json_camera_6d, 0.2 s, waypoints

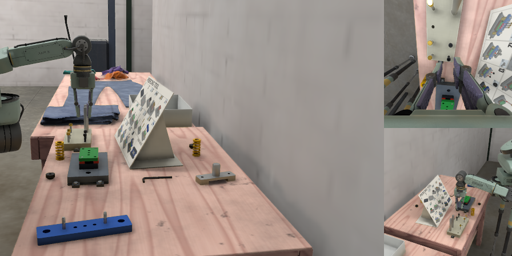R -403 -59 1590, -4 97 25, 95 -4 31, 25. Base. Camera 497, 4 -97 -25
{"arm": {"position": [-0.403, -0.059, 1.590], "rotation": [-0.312, -0.248, 0.917, 0.949, -0.043, 0.312], "gripper": 0.025}, "base": [0.000, 0.000, 0.000]}

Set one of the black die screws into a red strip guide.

{"arm": {"position": [-0.400, -0.051, 1.587], "rotation": [-0.566, -0.227, 0.792, 0.823, -0.110, 0.557], "gripper": 0.025}, "base": [0.000, 0.001, 0.000]}
